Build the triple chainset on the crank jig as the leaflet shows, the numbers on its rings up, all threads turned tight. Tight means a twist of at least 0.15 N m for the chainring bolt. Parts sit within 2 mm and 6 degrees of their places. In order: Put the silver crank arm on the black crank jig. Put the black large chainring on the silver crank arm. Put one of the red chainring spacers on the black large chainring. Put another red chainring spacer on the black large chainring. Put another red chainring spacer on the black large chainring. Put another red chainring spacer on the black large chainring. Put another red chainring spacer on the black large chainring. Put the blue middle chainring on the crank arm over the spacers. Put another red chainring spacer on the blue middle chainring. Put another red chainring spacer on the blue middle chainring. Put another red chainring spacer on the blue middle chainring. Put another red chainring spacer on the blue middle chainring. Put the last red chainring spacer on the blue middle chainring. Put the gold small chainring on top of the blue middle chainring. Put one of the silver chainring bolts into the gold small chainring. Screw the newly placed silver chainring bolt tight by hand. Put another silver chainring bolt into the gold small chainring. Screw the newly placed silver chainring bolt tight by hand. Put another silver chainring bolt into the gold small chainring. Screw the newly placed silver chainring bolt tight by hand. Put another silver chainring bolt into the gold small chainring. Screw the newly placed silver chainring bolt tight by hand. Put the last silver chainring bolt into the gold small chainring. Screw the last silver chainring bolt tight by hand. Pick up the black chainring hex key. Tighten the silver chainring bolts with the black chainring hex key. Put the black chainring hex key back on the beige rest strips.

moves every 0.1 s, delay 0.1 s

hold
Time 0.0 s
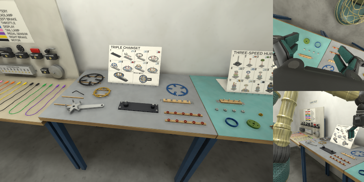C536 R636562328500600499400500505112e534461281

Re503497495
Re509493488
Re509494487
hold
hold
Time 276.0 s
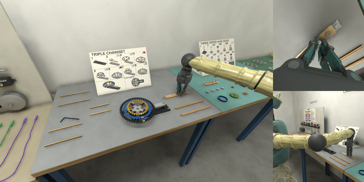C536 R576626421500600500577500436010e646566323

hold
hold
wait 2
R499495500
R499488499e499498501
R495481497500497500500e500496499
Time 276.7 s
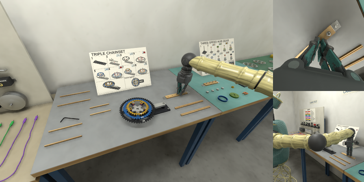C536 R576625421500600500577500436008e646565323

R491477494500494500500e498492501
R485470491500490500500e497488501
R478466487500486500500e496485501
R469472481500482499500e494487503
R460482477500478499500e492492506
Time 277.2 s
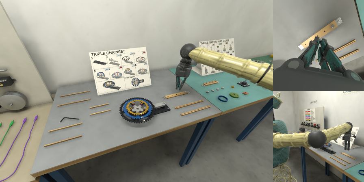C536 R569610416500600501587500451008e646560323

R455492474499476500500e491497508
R453497472499476501500e490498509
R453499471499476500500e488496510
R453499472499476500500e486498512
R453499472499475500500e485500513
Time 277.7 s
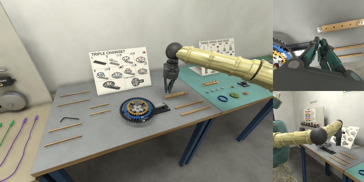C536 R544607401501600501600499494008e640557327

R453499472499475501500e481498515
R454498472499476501500e480497515
R454498472500476500500e478498516
R458500475500479500500e479499515
R463501478499484500500e480500514
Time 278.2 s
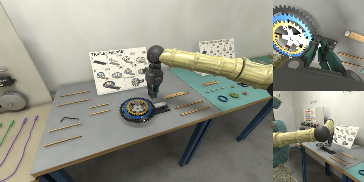C536 R519606386501600501592499539008e630555335

R471504482499490501500
R478507487
R488508493
R495507497500500500500
R499504500
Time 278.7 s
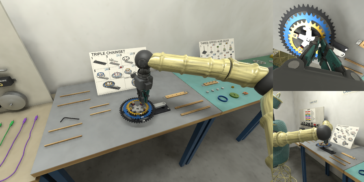C536 R507609378500600500586500550008e622556340

R500501500
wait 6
R500500500
R501501501
R501502501
R500503500
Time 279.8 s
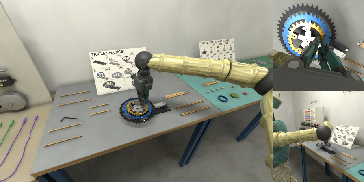C536 R508610379500600500586500550008e622556340

hold
R500502500
R500503500
R500505500
R500504500
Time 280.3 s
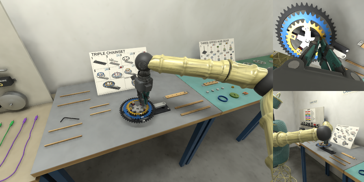C536 R508612379500600500586500550008e622556340

hold
R500502500
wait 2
R499502499500512500500e499502501
R498502499500525500500
R496502499500538500500e497496501
